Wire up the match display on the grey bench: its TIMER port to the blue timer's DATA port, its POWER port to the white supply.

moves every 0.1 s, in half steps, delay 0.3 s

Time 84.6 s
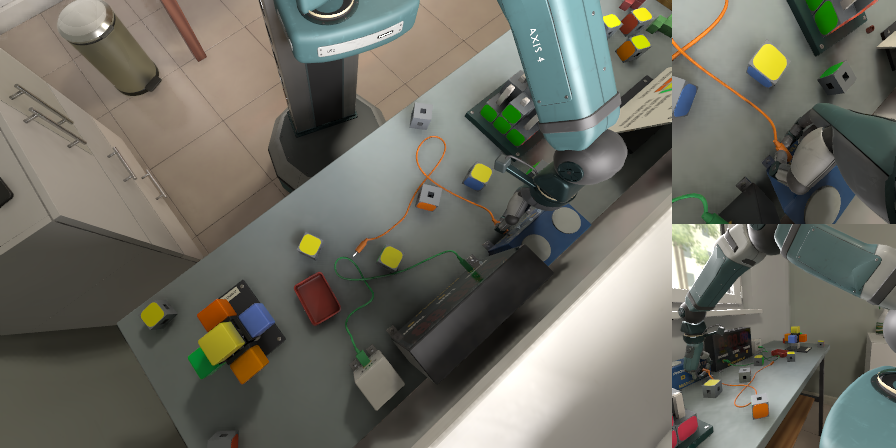C575 R585649285468577445558562553001t518534606i519556608m507545563e540549357

R502500498t500508497i502491495
Rt501509496i502490494
Rt501508497i502491495
Rt501509496i502490494
Rt500510496
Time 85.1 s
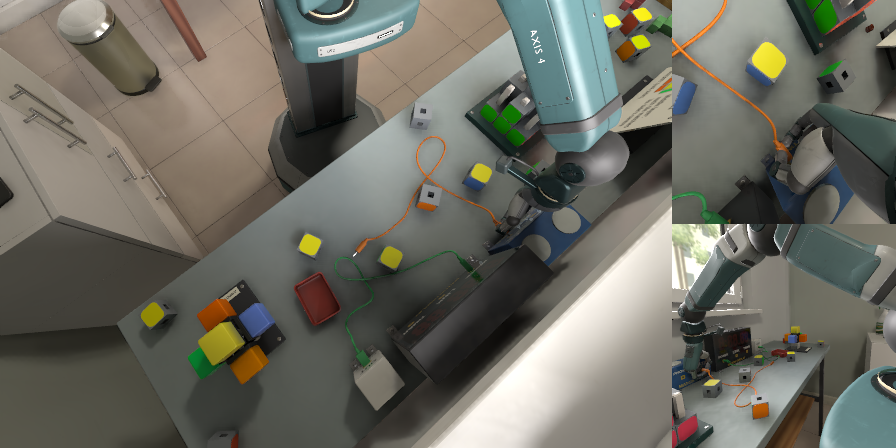C575 R586649284468577445558562553001t518535606i519556608m507545563e540549357

Rt500506498i501493496
Rt500502499i500498499
R498500500t500499500i499501500
Rt500497500i499503500
Rt500495500i500505500
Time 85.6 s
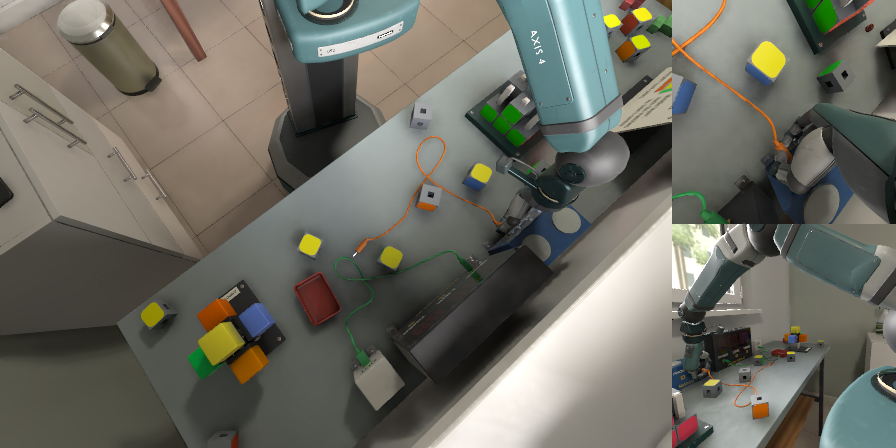C575 R586649284468577445558562553001t518535606i519556608m507545563e540549357

Rt500494500i500507499m500499505
R500500502498498498500t500498500m500498507
R500500502490490495500i499502500m500499509
R498500502481484490500t499502500
R496500500477480488500t500501500m500501504
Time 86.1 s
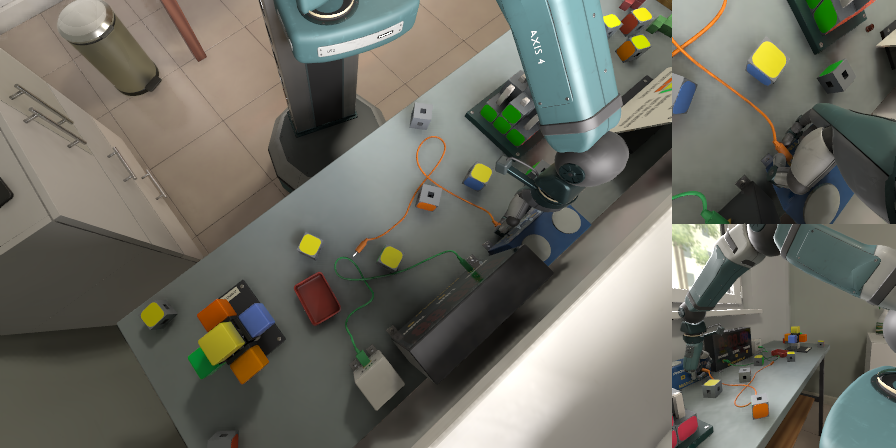C575 R586649284468577445558562553010t518529606i518562608m507544565e540549357

R496500500475480488500
R498500500475480490500
R498500502475480490500m499500501
R498502502473482490500
R498502500475484492500m500500501
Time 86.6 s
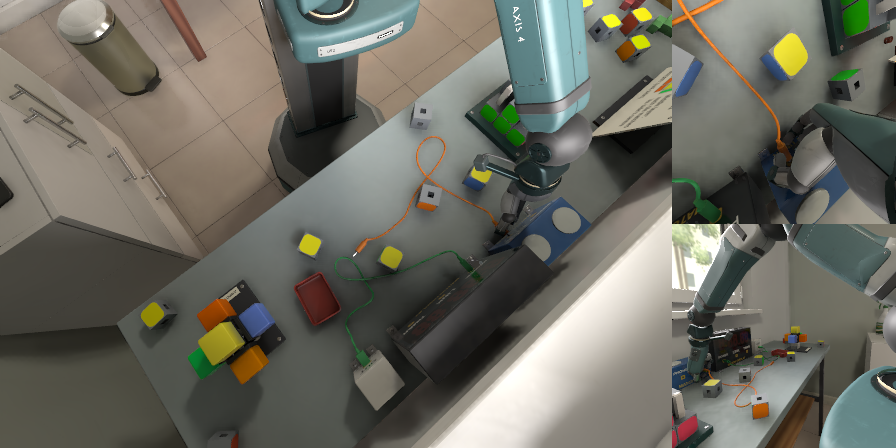C575 R586649284486567427556566550009t518530606i518563608m507544573e536542361

R498502500486490495500
R500500500494496498500
hold
Rt500505500i501495500
hold
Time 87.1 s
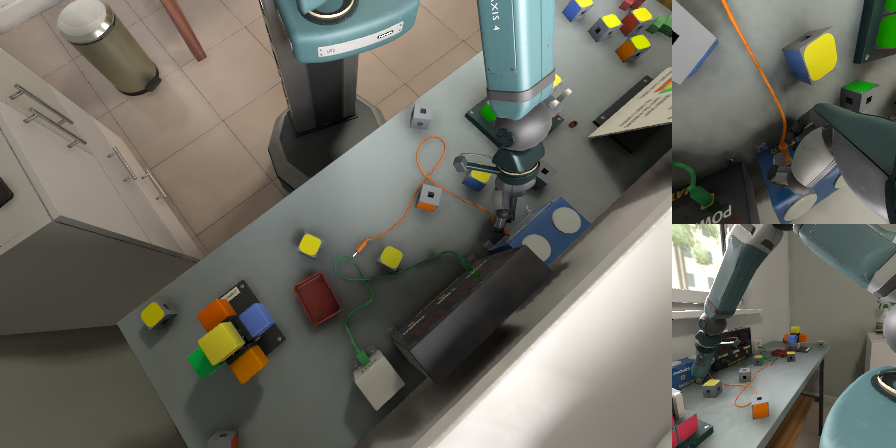C575 R586649283501552415554572544008t518530606i518563608m506544574e534538364

Ri501495500
Ri501495500
Rt500500498i500496498
Rt501509494i502489493m500500497
Rt502517489i503484488
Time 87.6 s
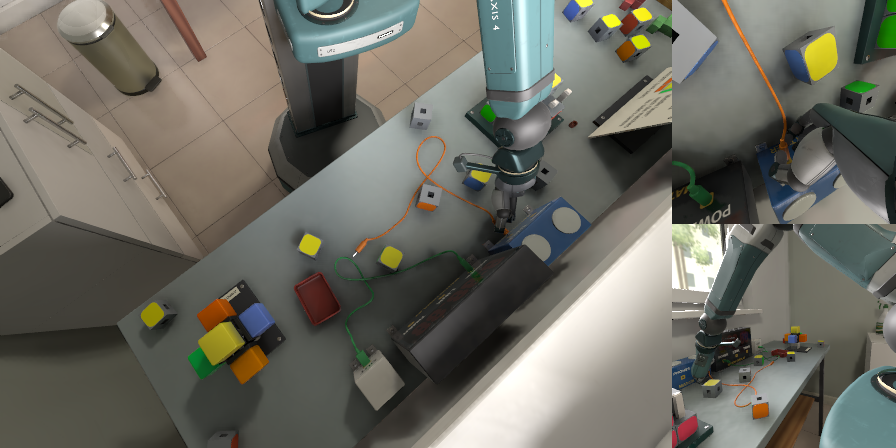C575 R586649283501552414554572544002t518534607i519559608m507544574e534538365

Rt503520488i504482487m500500497
Ri504480487m500500497
Rt502516491i503483489m500500497
R500498500t502512494i503486492m500500497
Rt500506498i501494497m500500497
